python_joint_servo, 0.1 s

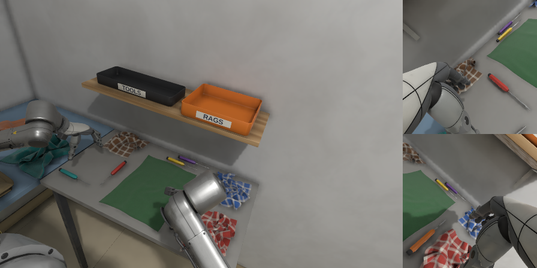R joints 17 48 -28 142 25 -89 48, 517 -240 172, 9 2 -100, 98 17 9, 104, tips 9 -10 133, 25 112 135, 6 113 135, -11 113 131. L joints 20 52 -31 130 31 -80 46, 559 270 127, 0 0 -100, -99 17 0, 104, tips 9 10 133, 25 -112 135, 7 -113 135, -11 -113 131. Torso joints 761. Base. Camera 62 -352 752, 78 25 -57, 38 -91 13
right.servo_j([0.293, 0.830, -0.483, 2.475, 0.438, -1.562, 0.829])
right.gripper.move(0.104)
right.move_thumb(0.009, -0.010, 0.133)
right.move_index(0.025, 0.112, 0.135)
right.move_middle(0.006, 0.113, 0.135)
right.move_ring(-0.011, 0.113, 0.131)
left.servo_j([0.345, 0.908, -0.542, 2.266, 0.543, -1.403, 0.803])
left.gripper.move(0.104)
left.move_thumb(0.009, 0.010, 0.133)
left.move_index(0.025, -0.112, 0.135)
left.move_middle(0.007, -0.113, 0.135)
left.move_ring(-0.011, -0.113, 0.131)
torso.move(0.761)
base.move(0.000, 0.000, 0.000)

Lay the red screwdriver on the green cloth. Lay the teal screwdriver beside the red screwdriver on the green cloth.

right.servo_j([0.295, 0.831, -0.482, 2.474, 0.444, -1.566, 0.829])
right.move_middle(0.007, 0.113, 0.135)
